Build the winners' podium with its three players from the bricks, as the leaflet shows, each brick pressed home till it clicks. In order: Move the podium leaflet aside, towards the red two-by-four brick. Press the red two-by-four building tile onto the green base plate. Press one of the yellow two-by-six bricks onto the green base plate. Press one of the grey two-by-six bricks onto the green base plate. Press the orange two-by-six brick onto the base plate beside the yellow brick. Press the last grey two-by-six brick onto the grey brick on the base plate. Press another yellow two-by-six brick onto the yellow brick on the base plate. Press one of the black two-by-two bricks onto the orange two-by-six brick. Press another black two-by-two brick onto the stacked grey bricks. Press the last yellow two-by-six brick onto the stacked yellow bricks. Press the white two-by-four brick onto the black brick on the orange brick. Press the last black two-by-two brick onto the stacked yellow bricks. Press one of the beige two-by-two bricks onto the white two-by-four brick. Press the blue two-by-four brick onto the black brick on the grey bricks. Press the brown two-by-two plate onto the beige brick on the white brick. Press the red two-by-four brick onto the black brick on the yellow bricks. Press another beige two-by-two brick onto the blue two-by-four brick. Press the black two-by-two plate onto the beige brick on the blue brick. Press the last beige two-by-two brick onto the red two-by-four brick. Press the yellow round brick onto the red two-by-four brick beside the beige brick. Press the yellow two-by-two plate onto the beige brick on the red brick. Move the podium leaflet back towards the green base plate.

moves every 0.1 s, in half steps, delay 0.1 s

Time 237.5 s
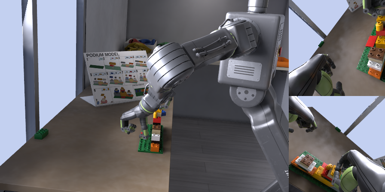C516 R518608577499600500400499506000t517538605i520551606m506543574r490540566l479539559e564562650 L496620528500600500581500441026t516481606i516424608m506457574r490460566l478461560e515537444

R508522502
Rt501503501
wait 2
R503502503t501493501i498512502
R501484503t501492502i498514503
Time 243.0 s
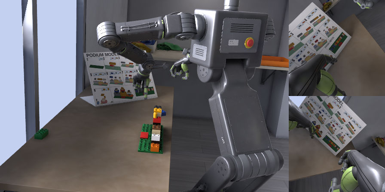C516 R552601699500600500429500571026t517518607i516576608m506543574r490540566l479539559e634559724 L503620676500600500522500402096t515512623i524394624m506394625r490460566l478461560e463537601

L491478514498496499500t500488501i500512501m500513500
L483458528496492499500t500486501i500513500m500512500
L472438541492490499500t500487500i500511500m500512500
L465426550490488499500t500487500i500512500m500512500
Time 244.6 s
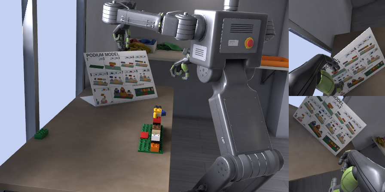C516 R552601699500600500429500571026t517518607i516576608m506543574r490540566l479539559e633559724 L472559718516596478555473421034t515477623i523428625m506427625r490460565l479461559e466514633

L459416556491486495500t500504501
L459420556493484496500m500499500
L465442550493486496500
L469464545495488496500
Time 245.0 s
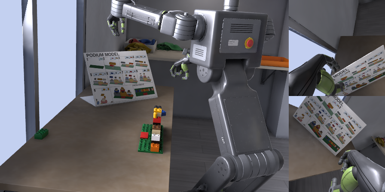C516 R552601699500600500429500571026t517518607i516576608m506543574r490540566l479539559e633559724 L463544729523594474561465429040t515480624i524425626m506426625r490460566l479461560e475507650

L471484539495488496500
L479530525
L490578512500496500500e497536510
L496596501e480544491
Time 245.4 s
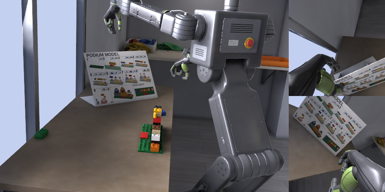C516 R553601699500600500429500571026t517518607i516576608m506543574r490540566l479539559e633559724 L459550736527592473564462434040t515481624i524425626m506425625r490460566l479461560e481509659

L499580497e484536491
L501558496
L504534499
L504516499
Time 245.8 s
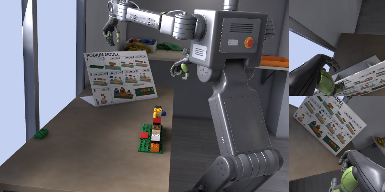C516 R552601699500600500429500571026t517518607i516576608m506543574r490540566l479539559e634559724 L459563735527592473565462434040t515481624i524425626m506425625r490460566l479461560e478515657

hold
hold
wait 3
L503494497
hold
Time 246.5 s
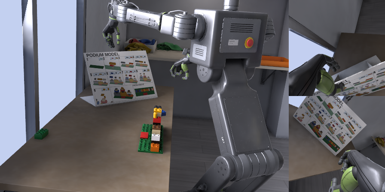C516 R552601699500600500429500571026t517518607i516576608m506543574r490540566l479539559e633559724 L459564735527593473565462434040t515481624i524425626m506425625r490460566l479461560e478515657

L503496497
hold
hold
L508508494500506500500t500496500i500502500m500502500
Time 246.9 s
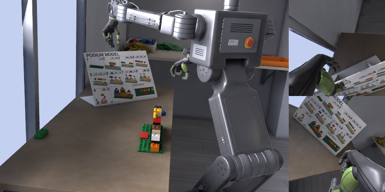C516 R552601699500600500429500571026t517518607i516576608m506543574r490540566l479539559e633559724 L458564735527593473565462434040t515481624i524425626m506425625r490460566l479461560e478515657

L512522489500512500500t501485497i499507499m500507498r500500498l500500499
L516536484499518502500t500496500i500502500m500502500r499500500l501500500
L517546480499518502500t501486497i499508499m500507498r500500498l500500498
L519546479500512500500t499505501i501501500m500501501r500500501l500500501
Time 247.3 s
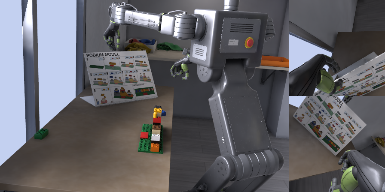C516 R552601699500600500429500571026t517518607i516576608m506543574r490540566l479539559e633559724 L461572732523593470557462427026t515471623i523430625m506430625r490460565l479461559e475519653

L517538480t500496499i500503499m500503499r500500499l500500499
L513524485500502500500t499502501i501503500m500502501r500500501l500500501
L510516488t500499501i500503501m500504501
L506508494
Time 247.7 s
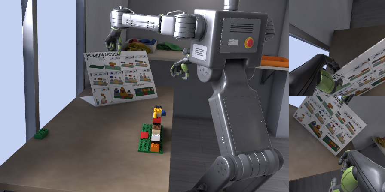C516 R552601699500600500429500571026t517518607i516576608m506543574r490540566l479539559e634559724 L463578729522593469555462426021t515470624i524435625m506434625r490460565l478461559e472522649

Lt500498501i500504500m500504500
Lt500497500i500506500m500505500
Lt500496500i500506500m500505500
Lt500496500i500505500m500505500
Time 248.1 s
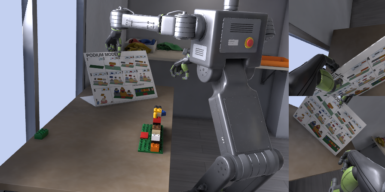C516 R552601699500600500429500571026t517518607i516576608m506543574r490540566l479539559e634559724 L463579729522593469555462426013t515468624i524440626m506439625r490460566l478461559e472523649

Lt500496500i500506500m500505500
Lt500496500i500506500m500505500
Lt500496500i500506500m500505500
Lt500496500i500501499m500506500
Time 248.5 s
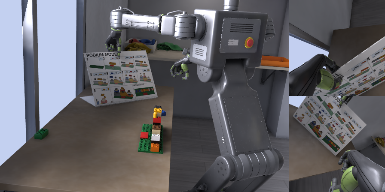C516 R552601699500600500429500571026t517518607i516576608m506543574r490540566l479539559e634559724 L463579729522593469555462426002t515463624i524446626m506445626r490460566l478461559e472523649

Lt500496500
Lt500492497i499506498m500504498
L504496495t502480491i497513496m499509494r500500498l501499498
L509492490t504469484i495518493m498515490r500500497
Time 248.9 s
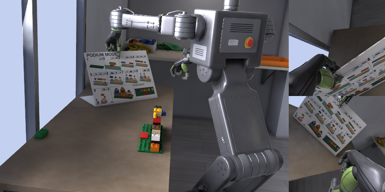C516 R552601699500600500429500571026t517518607i516576608m506543574r490540566l479539559e634559724 L463579729522593469555462426000t515461624i524448626m507447626r490460565l479461559e472523649

L514486481t504468483i495518492m498516490l501499497
L521478473t504468483r500500497e488484477
L526472464t503467483r500500497l500500498
L529464463t505468483l500500498
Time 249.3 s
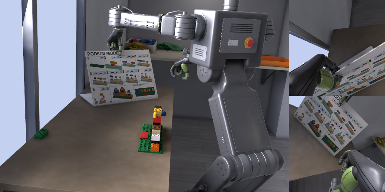C516 R552601699500600500429500571026t517518607i516576608m506543574r490540566l479539559e633560724 L467575724522593470555462426000t515460624i523449626m506448625r490460562l479460556e469520643

L525458466r500500497l500500498
L516452478
L506448481498496499500r500499497l500499498
L499452456498486499500
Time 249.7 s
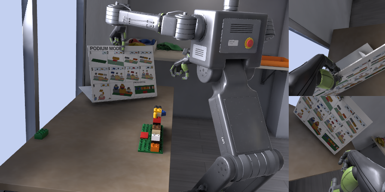C516 R552601699500600500429500571026t517518607i516576608m506543574r490540566l479539559e633559724 L470566719522593470556463426000t515460624i523449625m506448625r490460559l479460554e467517638

L494464420498476499500
L490476398500468500500i496517492r500499498l500499498
L488488391501466498500
L488494391499466497500e486506405
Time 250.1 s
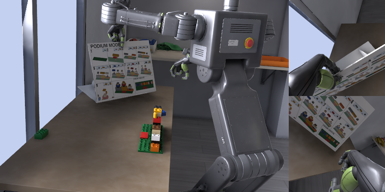C516 R552601699500600500429500571026t517518607i516576608m506543574r490540566l479539559e633560724 L468562700528593476570463439000t515461624i523449625m506448625r490458556l478458551e463517620

L490496392496466499500r499498499e493502403
L492498393498466499500
L493504397498466499500
L494518412498472499500
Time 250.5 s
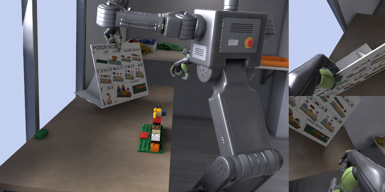C516 R552601699500600500429500571026t517518607i516576608m506543574r490540566l479539559e634559724 L466562677534593484583463459000t515461624i522449626m506448625r490457556l478458551e462519599

L496532434498480499500
L498534461498488499500
L500528485
L503522499
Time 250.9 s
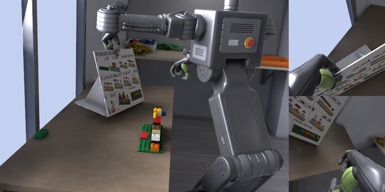C516 R552601699500600500429500571026t517518607i516576608m506543574r490540566l479539559e634559724 L465569668535593487587462468000t515461624i522449626m506448625r490457556l478458551e464522590

L500520500
L486518504
L470518509
L462516515
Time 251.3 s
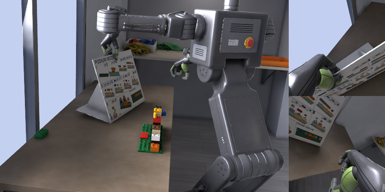C516 R552601699500600500429500571026t517518607i516576608m506543574r490540566l479539559e634559724 L462574669535593487587462468000t514460624i522449626m506448625r490457556l478458551e464522590

L462518515
L467518512500500500500
L476516509
L488508505
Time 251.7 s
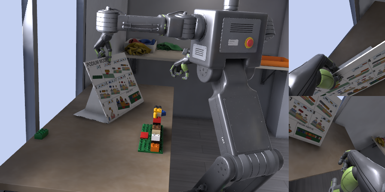C516 R552601699500600500429500571026t517518607i516576608m506543574r490540566l479539559e634559724 L454578672536592487587462468000t514460624i522449626m506448625r490457556l478458551e463523593

hold
hold
Lt504475489i498514494m499511494
L504496499t501491497i499505498m500504498
Lt500501500i499499500m500499500
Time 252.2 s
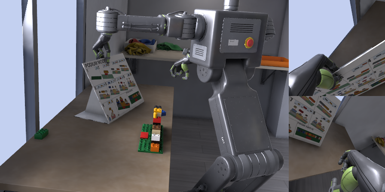C516 R552601699500600500429500571026t517518607i516576608m506543574r490540566l479539559e634559724 L453579672536592487587462468000t515460624i525449626m507448625r490457556l478458551e463523593

L503494499t499503500i497496500m500497500
L497486501t500505499i499495500m500495499
L491474503t500517500i499483500m500482500r500502504l500502504
L484460505i500482499m499482500l500501503
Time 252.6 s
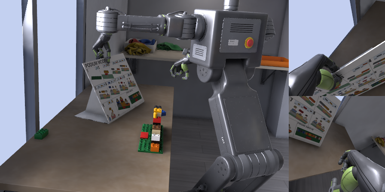C516 R552601699500600500429500571026t517518607i516576608m506543574r490540566l479539559e634559724 L453577673536592487587462468006t515465624i522444626m507443625r490457556l478458551e463522594

L479452508i501486499m499487500r500502507l501502506
L475448511t500504500r500500504l501500503
L479448508i501499500r500500504l500500503
L490450497l500500502
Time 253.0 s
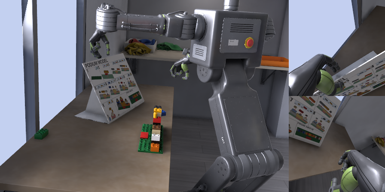C516 R552601699500600500429500571026t517518607i516576608m506543574r490540566l479539559e634559724 L447568675536592487587462468036t515479624i523427625m506427625r490459562l478460557e462521597

L503448484t500506500i500494500m500494500r500500502
L513436473t500517500i500483500m500483500r500500502
L517422466l501500501
L520412462m500490500r500501501
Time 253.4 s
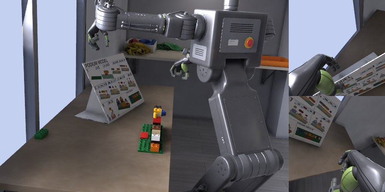C516 R552601699500600500429500571026t517518607i516576608m506543574r490540566l479539559e634559724 L448555671536592487587462468057t515489624i523417625m506417625r490459565l478460558e463519595

L520410462r500501501e504484487
L517422466l500501501e503484490
L514434471e502484501
L510452480
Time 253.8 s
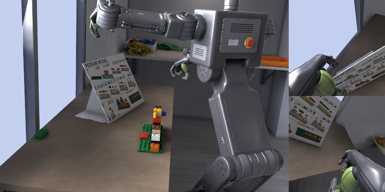C516 R552601699500600500429500571026t517518607i516576608m506543574r490540566l479539559e634559724 L451538664536593487587462468070t515496624i523411625m506411625r490460566l479461560e463516593

L509468486
L506484494
hold
hold
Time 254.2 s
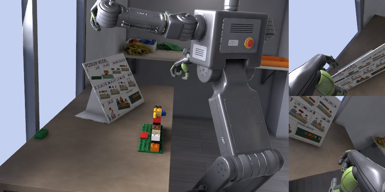C516 R552601699500600500429500571026t517518607i516576608m506543574r490540566l479539559e634559724 L452533661536592487587462468070t515496624i523411625m506411625r490460566l478461560e464515593

hold
hold
hold
hold
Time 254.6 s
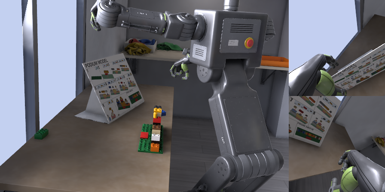C516 R552601699500600500429500571026t517518607i516576608m506543574r490540566l479539559e634559724 L452533661536592487587462468070t515496624i523411625m506411625r490460566l478461560e463515593

hold
hold
hold
hold
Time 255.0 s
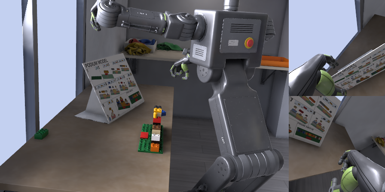C516 R552601699500600500429500571026t517518607i516576608m506543574r490540566l479539559e634559724 L452533661536592487587462468070t515496624i523411625m506411625r490460566l478461560e463515593

done
